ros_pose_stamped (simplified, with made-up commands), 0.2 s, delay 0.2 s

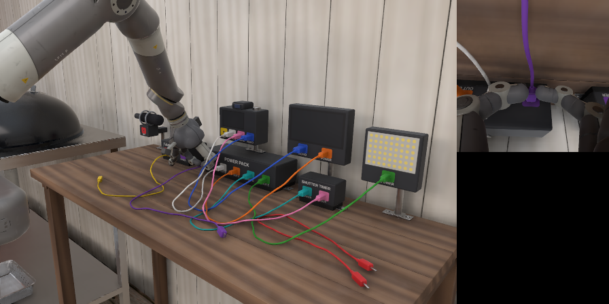R 738 95 36, 48 0 -87, -1 100 0, 8, tips 0 -18 158, 30 121 160, 0 14 160, -30 126 156. Base. Camera -51 -783 392, 70 67 -25, 69 -72 0
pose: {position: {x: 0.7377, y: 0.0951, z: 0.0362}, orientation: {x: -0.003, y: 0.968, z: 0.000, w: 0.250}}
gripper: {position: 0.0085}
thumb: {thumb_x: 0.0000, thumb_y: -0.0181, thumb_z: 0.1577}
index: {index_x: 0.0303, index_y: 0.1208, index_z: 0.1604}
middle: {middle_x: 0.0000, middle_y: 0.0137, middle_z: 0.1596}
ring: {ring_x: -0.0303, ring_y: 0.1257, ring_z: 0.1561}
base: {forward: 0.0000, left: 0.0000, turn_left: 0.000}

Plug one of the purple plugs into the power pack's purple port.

pose: {position: {x: 0.7434, y: 0.0954, z: 0.0361}, orientation: {x: -0.003, y: 0.968, z: 0.000, w: 0.251}}
gripper: {position: 0.0000}
thumb: {thumb_x: 0.0000, thumb_y: -0.0069, thumb_z: 0.1503}
index: {index_x: 0.0303, index_y: 0.1259, index_z: 0.1551}
middle: {middle_x: 0.0000, middle_y: -0.0034, middle_z: 0.1493}
ring: {ring_x: -0.0303, ring_y: 0.1265, ring_z: 0.1555}
